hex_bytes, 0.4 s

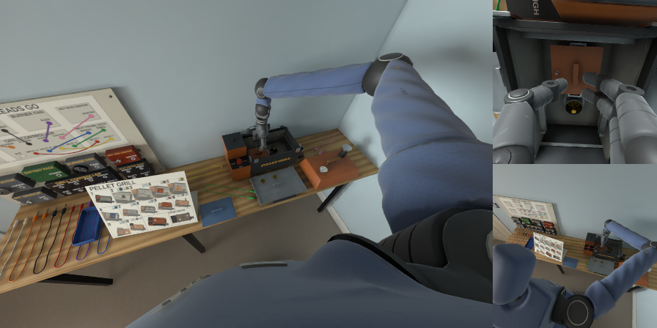R 81 738 722, 0 100 -1, -31 1 95, 24, tips 0 -24 176, 15 22 178, -15 22 178. Base. Head -14 52. Camera 860, 0 79 62, 100 0 0

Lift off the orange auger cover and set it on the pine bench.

80C8299018037F980ED76800800800800800800800800800800800800800800
